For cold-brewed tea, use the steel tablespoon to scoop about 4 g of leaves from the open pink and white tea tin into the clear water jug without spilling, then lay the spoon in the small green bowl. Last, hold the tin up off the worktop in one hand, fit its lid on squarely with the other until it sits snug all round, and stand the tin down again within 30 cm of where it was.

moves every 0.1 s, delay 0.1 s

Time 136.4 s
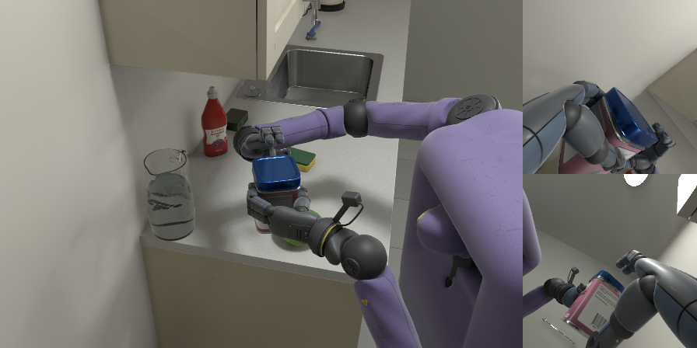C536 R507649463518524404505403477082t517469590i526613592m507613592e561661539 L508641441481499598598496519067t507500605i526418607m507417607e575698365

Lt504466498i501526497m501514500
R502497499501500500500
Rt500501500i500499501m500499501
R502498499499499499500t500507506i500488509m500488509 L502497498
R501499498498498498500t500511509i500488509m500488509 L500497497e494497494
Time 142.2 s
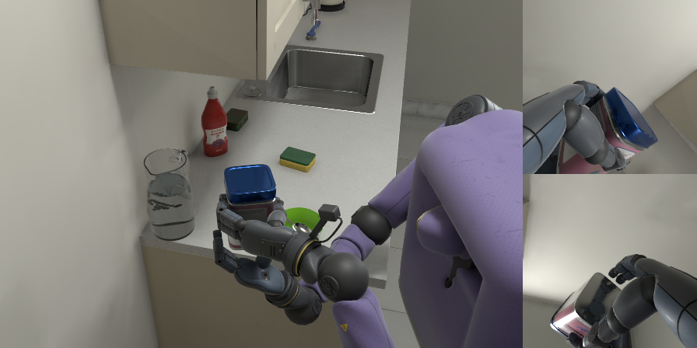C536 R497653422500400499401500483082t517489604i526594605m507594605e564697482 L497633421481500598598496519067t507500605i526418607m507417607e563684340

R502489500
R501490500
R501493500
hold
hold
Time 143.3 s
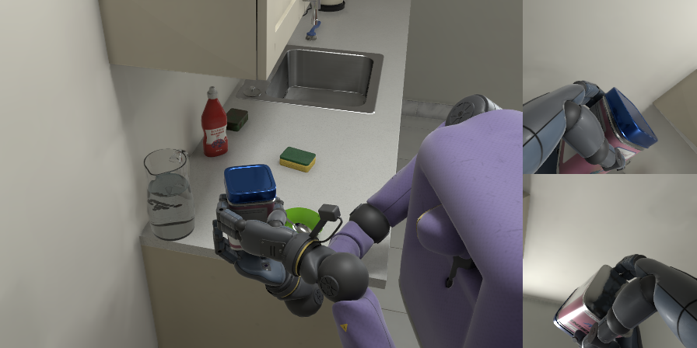C536 R497648422500400499401500483082t517488604i526593606m507593606e563697482 L497633421481500598598496519067t506500605i526418607m507417607e563684340

Ri500494500m500494500
hold
Ri500495500m500495500
Ri500495500m500495500
Ri500495500m500495500
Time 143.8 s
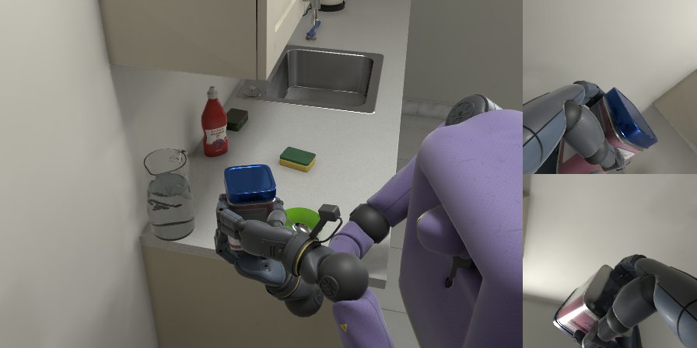C536 R497648421500400499401500483079t517488604i526583606m507583606e563697482 L497633421481500598598497519067t506500605i526418607m507417607e563684340

Rt500502500i500499500m500499500
Rt500514504i500492501m500496501
Rt500527504i500483499m500491500
Rt501534503i500476498m500487500
Ri500475497
Rt501528502i500474497m500485500 L502499501
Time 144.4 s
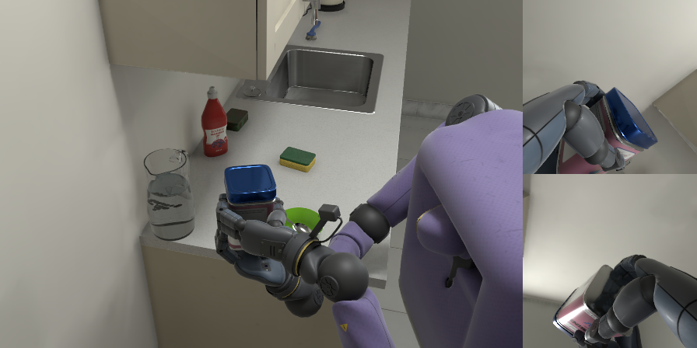C536 R497648421500400499401500483070t517496606i526582607m507582607e563697482 L497632421481500598598497519067t506500604i526418607m507418607e563684340

hold
hold
Lt507466498m501514499
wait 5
Lt503483501i500513500m500507500
Lt499500500i500499500m500499500
Lt500502500i500498500m500498500
Lt500504500i500496500m500496500
Lt503509499i500491499m500490499
Rt500527502 Lt507513496i500489497m500486496
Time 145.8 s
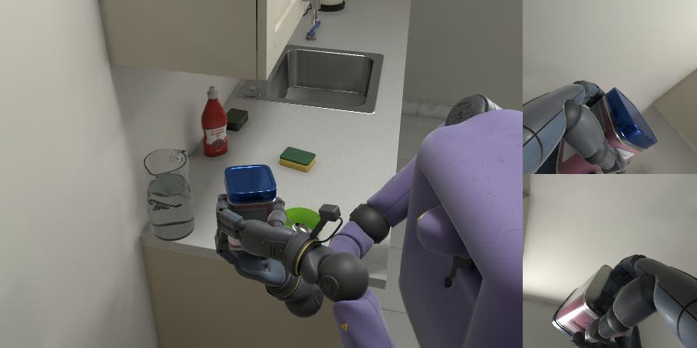C536 R497648422500400499401500483070t517496606i526582607m507582607e563697482 L497633421481500598598497519073t506503604i526414606m507414606e563684340

Lt508510497m500490497
Lt507506498m500496498
Li500499500m500499500
Lt503501500
hold
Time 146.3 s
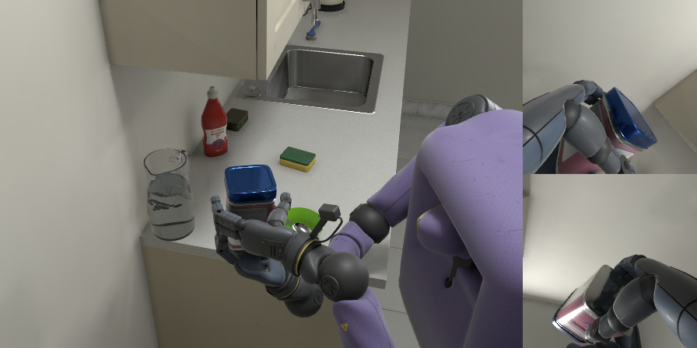C536 R497648421500400499401500483070t517496606i526582607m507582607e563697482 L497633421481500598598496519083t515516601i526403604m507403604e563684340

hold
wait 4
L502497499498500501500
L502495498495500501500
Rt499526502 L503492497492500501500
L504490496489500501500
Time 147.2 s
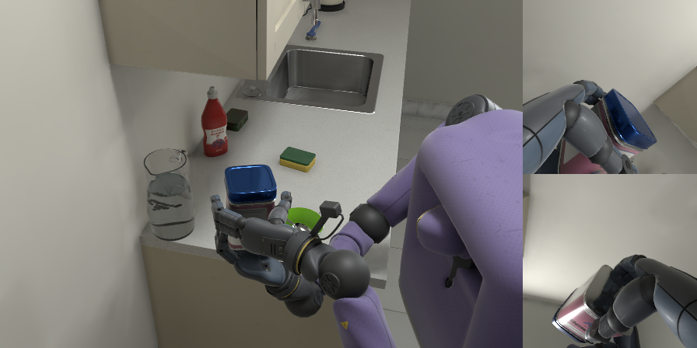C536 R497648421500400499401500483070t517496606i526582607m507582607e563697482 L497632421481505598598498519083t517516602i526403604m507403604e562683339

L504487495485501501500
L504484496483501500500
L503483497483500499500
Rt502533501i500473496m500484499 L502483498483500498500
L502483499482499497500
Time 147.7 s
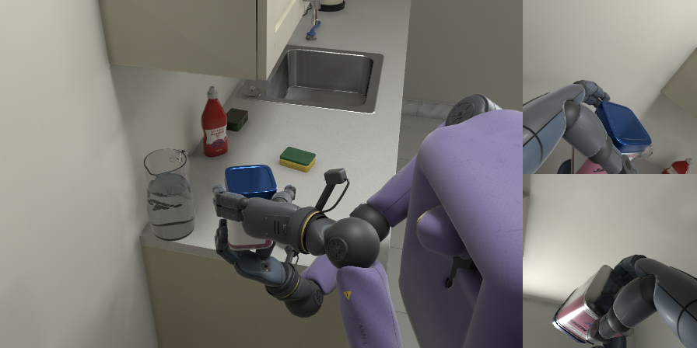C536 R497648421500400499401500483070t516496606i526582607m507582607e563697482 L498624418482535592598503518083t517516602i526403604m507403604e553664334

L502484501482499497500
L502485503483500497500
L502487504483500497500
L502488504482499497500
L501489504483499497500
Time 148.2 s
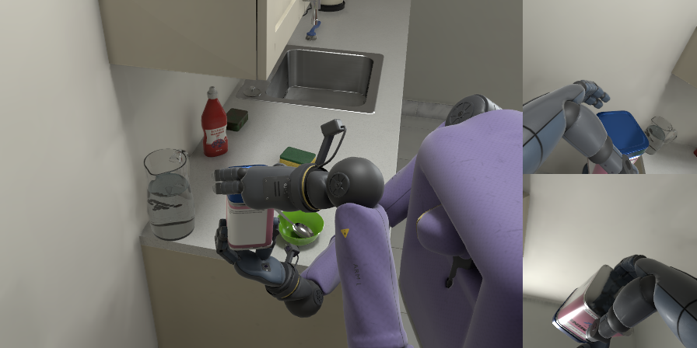C536 R497648421500400499401500483069t517497606i526582607m507582607e563697482 L499619419484562577598503518083t517516602i526403604m507403604e547648336

L501491504483499497500e495465511
L502491504483499497500e497461510
L502492505483500497500e500458508
L501494505482500497500e502459509
L501495505482499497500e504462512
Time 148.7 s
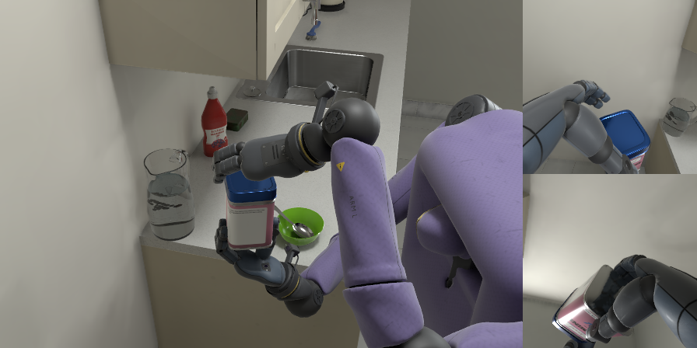C536 R497648422500400499401500483069t517497606i526582607m507582607e563697482 L499616421488584553598503518083t517516602i526403604m507403604e545628342

L501496505483499497500e505465515
L501496504483499497500e506468517
L501496504483500497500e507469519
L502497504483500497500e508471521
L501499504483499497500e510474521
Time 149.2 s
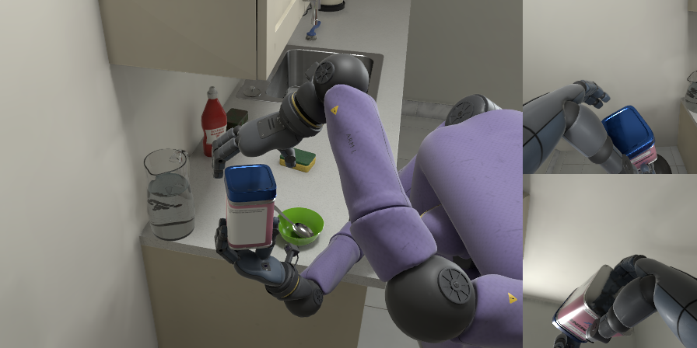C536 R497648422500400499401500483069t517497606i526582607m507582607e563697482 L499614422493598520598503518083t517516602i526403604m507403604e549605352

L501500503484499498500e509479522
L501500502487500498500
L501500501491500498500
L501499500494500499500
L502499500
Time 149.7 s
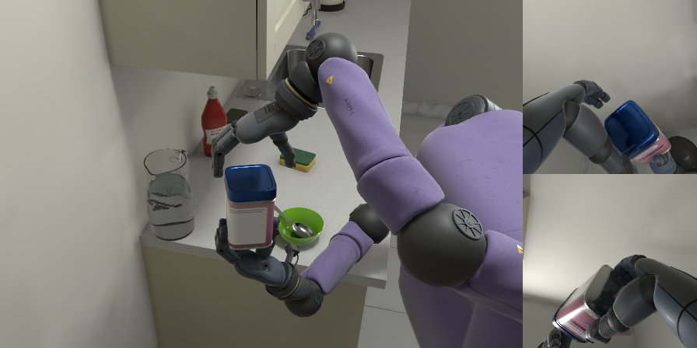C536 R497648422500400499401500483069t517497606i526582607m507582607e563697482 L499615423497600500598503518083t517516602i526403604m507403604e552599360

L502499500
hold
hold
hold
hold
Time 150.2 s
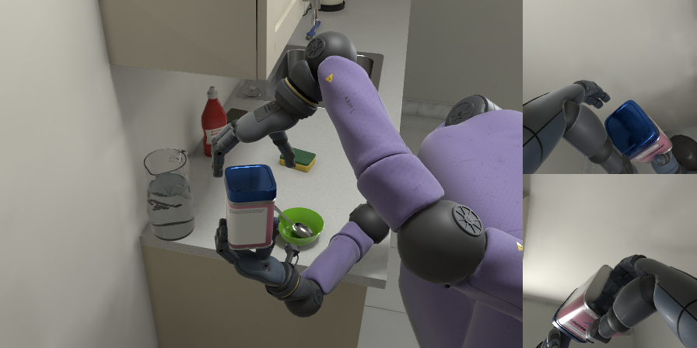C536 R497648422500400499401500483069t517497606i526582607m507582607e563697482 L499615423497600498598503518083t517516602i526403604m507403604e552599361

hold
hold
hold
hold
hold
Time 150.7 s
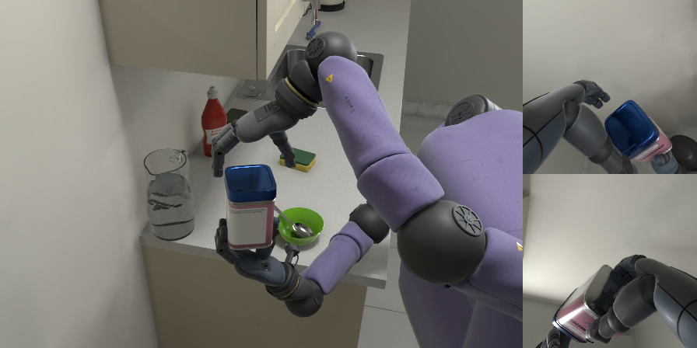C536 R497648422500400499401500483069t517497606i526582607m507582607e563697482 L499615423497600498598503518083t517516602i526403604m507403604e552599361

hold
hold
hold
hold
hold
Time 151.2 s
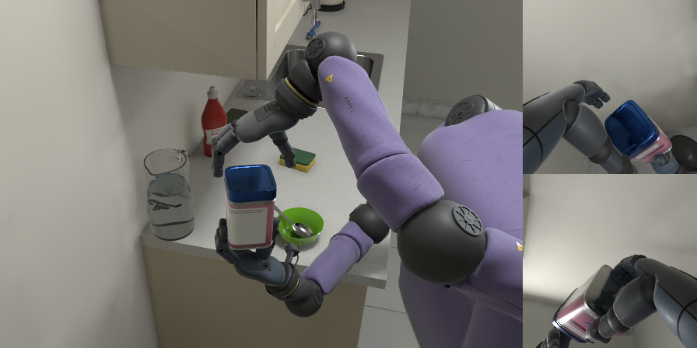C536 R497648422500400499401500483069t517497606i526582607m507582607e563697482 L499615423497600498598503518083t517516602i526403604m507403604e552599361

hold
hold
hold
hold
hold
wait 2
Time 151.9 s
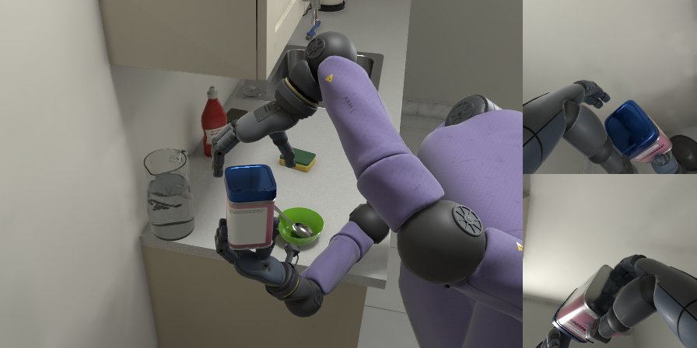C536 R497648422500400499401500483069t517497606i526582607m507582607e563697482 L499615423497600498598503518083t517516602i526403604m507403604e552599361

hold
hold
hold
hold
hold
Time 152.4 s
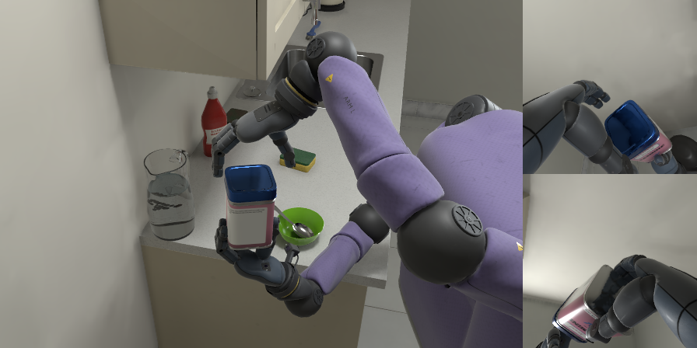C536 R497648422500400499401500483069t517497606i526582607m507582607e563697482 L499615423497600498598503518083t517516602i526403604m507403604e552599361

hold
hold
hold
hold
hold
hold
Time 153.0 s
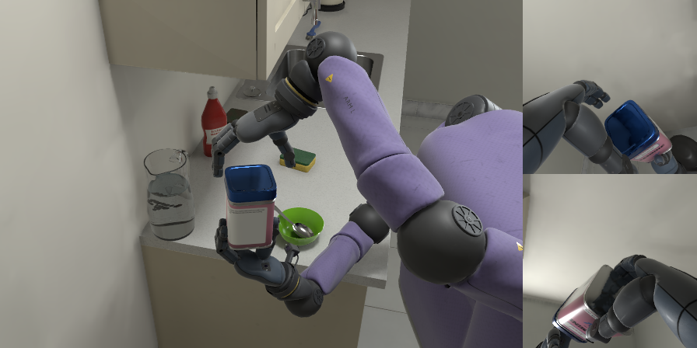C536 R497648422500400499401500483069t517497606i526582607m507582607e563697482 L499615423497600498598503518083t517516602i526403604m507403604e552599361

hold
hold
hold
hold
hold
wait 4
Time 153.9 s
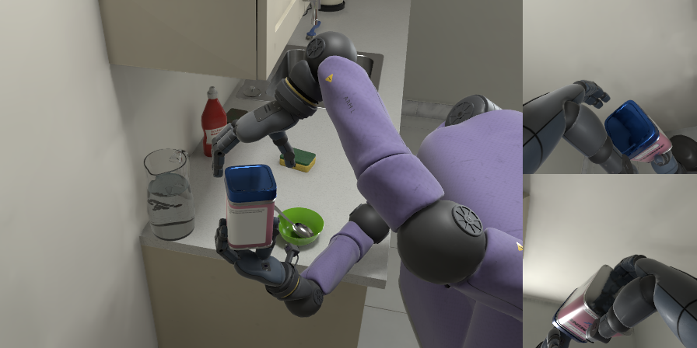C536 R497648422500400499401500483069t517497606i526582607m507582607e563697482 L499615423497600498598503518083t517516602i526403604m507403604e552599361

hold
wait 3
L502499500t500497502i500506503m500506503e501497501
L501500500t500488504i500513503m500513503e502495501
L501500501t500487504i500513502m500513502e503494501
L501501501t500489502i500513500m500513500e502495502
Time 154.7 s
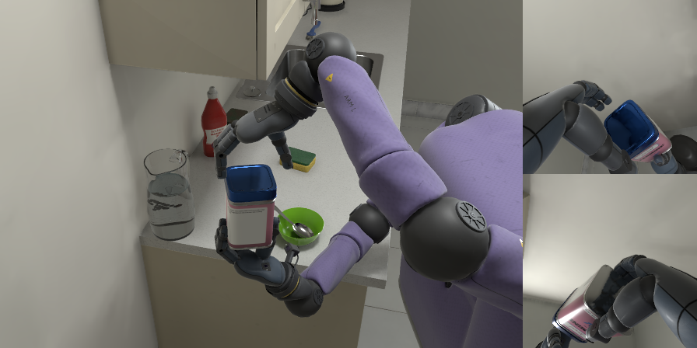C536 R497648422500400499401500483069t517497606i526582607m507582607e563697482 L498616423497600498598503518083t517510604i526411607m507411607e553597361

L501502502500499500500i500511500m500511500e501498503
L500502502t500498500i500512500m500512500e501498503
L500502503t500492500i500512500m500512500e502497503
L501502502t500488500i500505500m500505500e502497503
L501502502t500489500i500505500m500505500e502497503
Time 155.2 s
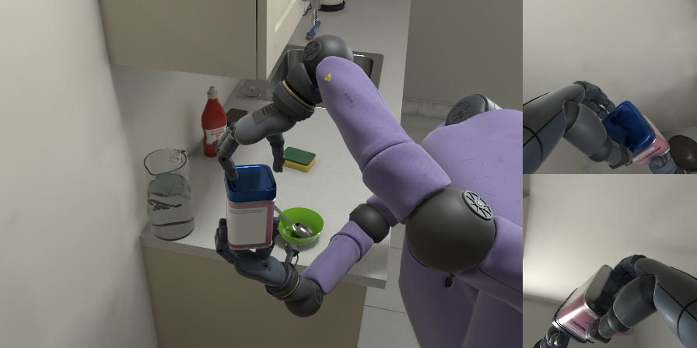C536 R497648422500400499401500483069t517497606i526582607m507582607e563697482 L498617424497600498598503519053t517498606i526430607m507430607e554595362

L500501501t500501500i500502500m500501500e501498503
L501500501t500494500i500509499m500506499e502497502
Lt500496500i500501500m500501500e502496502
L502499500t500496500
Lt500497500i500501500m500499500
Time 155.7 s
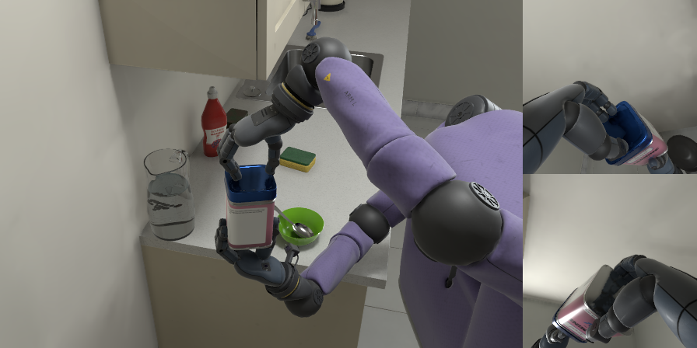C536 R497648422500400499401500483069t517497606i526582607m507582607e563697482 L498618425497600498598503519039t517488606i526434607m507434607e556593363

Lt500498500i500499500m500499500
hold
hold
hold
L501499499
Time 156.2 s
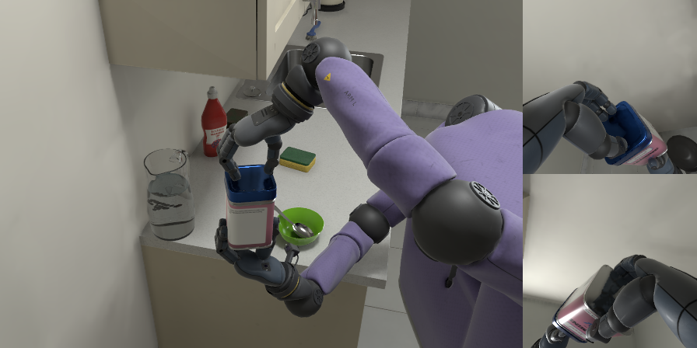C536 R497648422500400499401500483069t517497606i526582607m507582607e563697482 L498618425497600498598503519038t517487606i526433607m507433607e555593363

hold
hold
L502499499
hold
hold
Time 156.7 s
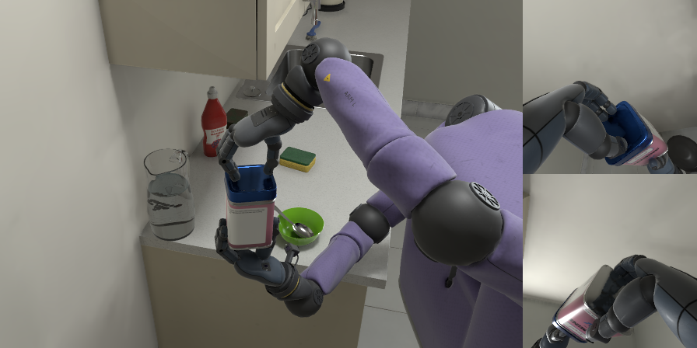C536 R497648422500400499401500483069t517497606i526582607m507582607e563697482 L497618425497600498598503519038t517487606i526433607m507433607e555593362

L502500500
L502501500
L501502500
L501503499
L502504499
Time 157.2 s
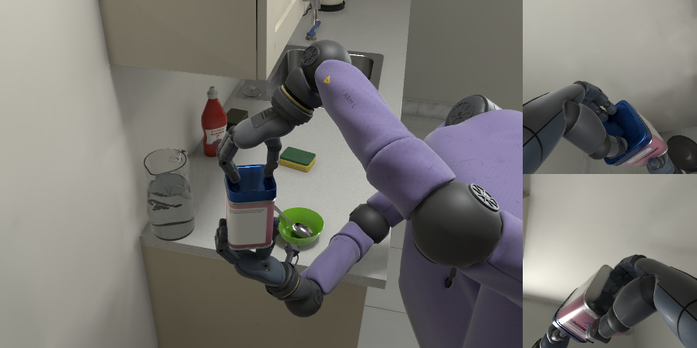C536 R497648422500400499401500483069t517497606i526582607m507582607e563697482 L497619425497600498598504519038t517487606i526433607m507433607e555593362

L502505499
L501506500
L501507500
L502507500499499500500
L502507499
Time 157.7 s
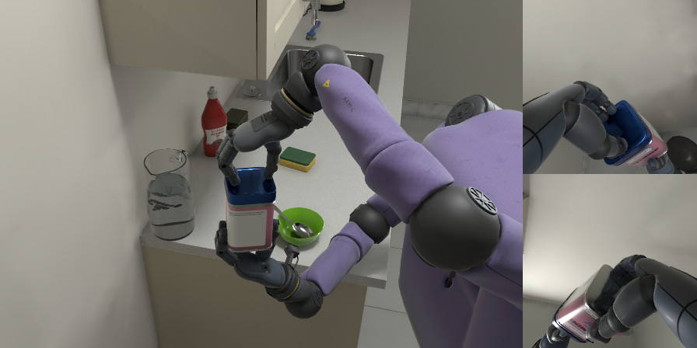C536 R497649422500400499401501483069t517497606i526582607m507582607e563697482 L497620425496600499598504519038t517487606i526433606m507433606e555594362

hold
hold
Lt500499499
L501507500
L501508500
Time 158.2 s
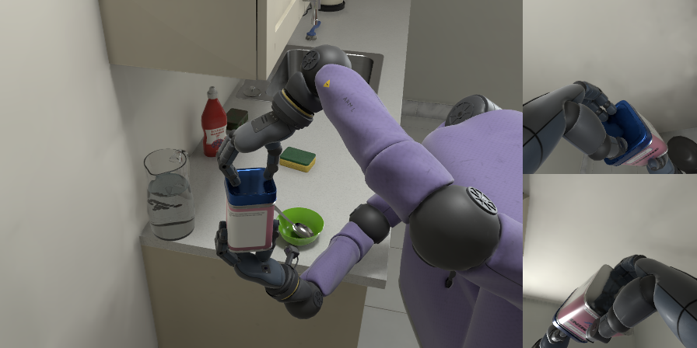C536 R497649422500400499401500483069t517497606i526582607m507582607e563697482 L497621425496600498598504519038t517487605i526433606m507433606e555594362

L502510500
L502512499
L502514499t500498501
L502514499
L501514499i500499501m500499501
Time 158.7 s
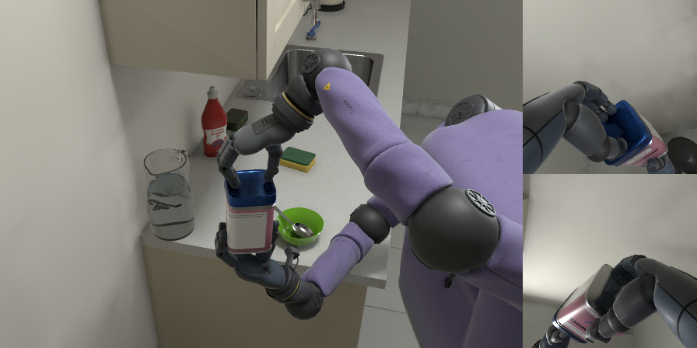C536 R497650422499400499401501483069t517498606i526583607m507583607e563697482 L497622425495600498598505519038t517488605i526433606m507433606e554594361

hold
Lt501497500
hold
hold
L502513499t501496500
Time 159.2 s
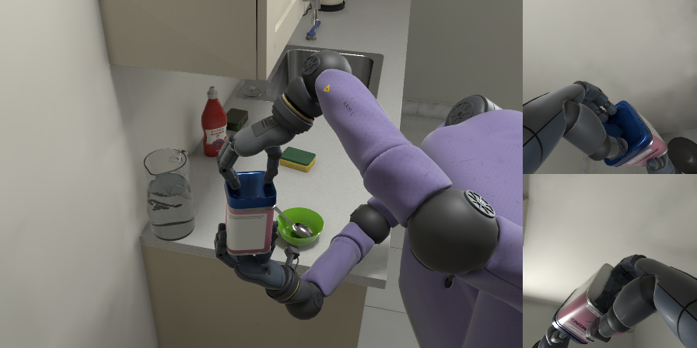C536 R497650422499400499402501483069t517498606i526583606m507583606e563697482 L497622425495600498598505520038t517488606i526434606m507434606e554595361

L502515499i500497501m500497501
L501517499
L501517499i500497502m500497502
R502488500499501502500 Lt500496500
hold
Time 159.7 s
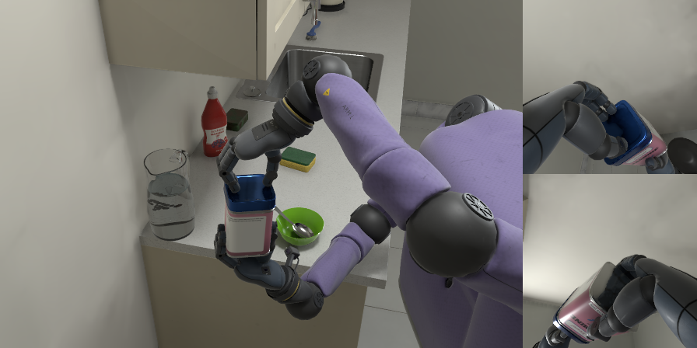C536 R497651422498400499401502483069t517499606i526584606m507584606e564697483 L497624425494600498598506519038t517487606i526433606m507433606e554595360

hold
L501510499
L501506499i500499501m500499501
L502501500
L502497499
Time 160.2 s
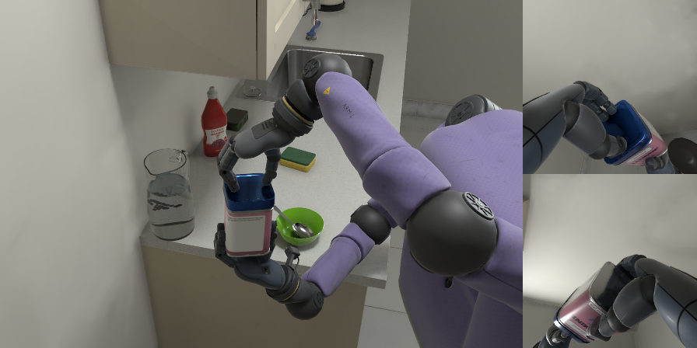C536 R497650422498400499401502484069t517499606i526584606m507584606e564697482 L497623425494600498598506519037t517485606i526433607m507433607e554595361

L502493499t500501500
L502491499t500502500i500498500m500498500
L502490500
L502491500t500502500
L502494500i500501499m500501499
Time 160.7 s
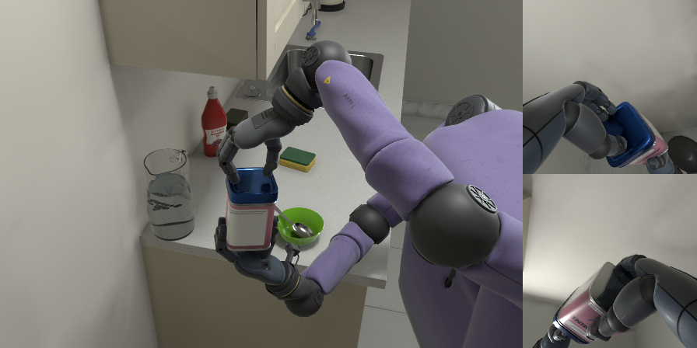C536 R497647422500400500401500484069t517499607i526584606m507584606e563697482 L497619425496600498598504519038t517485606i526432607m507432607e555594362

hold
hold
hold
hold
hold
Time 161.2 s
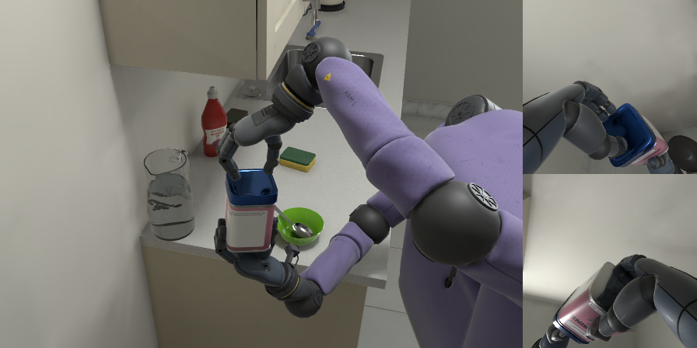C536 R497648422500400500401500484069t517499607i526584606m507584606e563697482 L497618425496600498598504519038t517486606i526433606m507433606e555593363

hold
hold
hold
hold
hold
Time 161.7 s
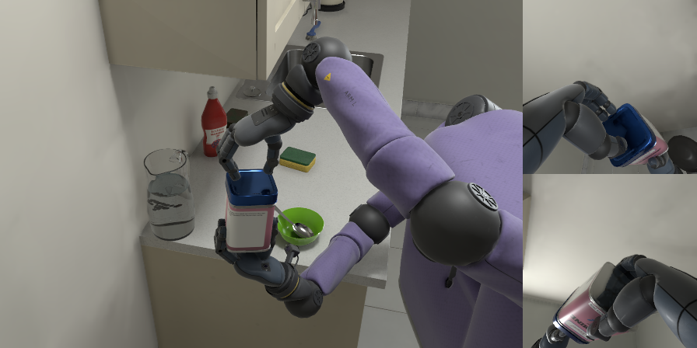C536 R497648422500400500401500484069t517499607i526584606m507584606e563697482 L497618425496600498598504519038t517486606i526433606m507433606e555593363

hold
hold
hold
hold
hold
